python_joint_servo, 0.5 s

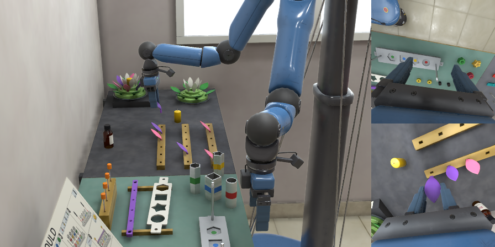R joints 5 20 77 0 -102 4, 537 -253 948, -9 1 -100, 15 99 -1, 36. L joints 70 28 80 0 -108 -70, 255 699 1028, 0 0 -100, 0 100 0, 94. Torso joints 831. Base. Camera 446 1746 1729, -2 -92 -40, -100 2 -1
right.servo_j([0.082, 0.350, 1.348, 0.000, -1.788, 0.067])
right.gripper.move(0.036)
left.servo_j([1.223, 0.481, 1.401, 0.000, -1.881, -1.223])
left.gripper.move(0.094)
torso.move(0.831)
base.move(0.000, 0.000, 0.000)

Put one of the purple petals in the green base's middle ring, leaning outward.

right.servo_j([0.299, 0.278, 1.614, 0.024, -1.939, 0.554])
right.gripper.move(0.034)
